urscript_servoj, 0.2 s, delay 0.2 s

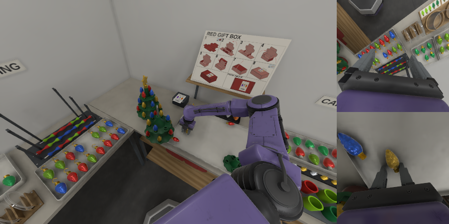R joints 99 63 49 97 -71 -66 -71, 475 -370 21, 0 1 -100, -85 -52 0, 35. L joints 168 44 16 89 -10 -110 34, 475 401 424, 0 0 -100, 21 98 0, 94. Torso joints 754. Base. Head -28 46. Camera 121 -38 711, 61 -33 -72, -47 -88 0
servoj([1.7230, 1.1036, 0.8590, 1.6880, -1.2409, -1.1596, -1.2465]) # right
rq_move(159) # right
servoj([2.9297, 0.7695, 0.2787, 1.5491, -0.1701, -1.9138, 0.5915]) # left
rq_move(0) # left
set_torso([0.754])
set_base([0.000, 0.000, 0.0000])
set_head([-0.4870, 0.8026])

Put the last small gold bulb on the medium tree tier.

servoj([1.7211, 1.1017, 0.8607, 1.6714, -1.2327, -1.1592, -1.2635]) # right
set_base([0.000, 0.000, 0.0005])
set_head([-0.4866, 0.8001])
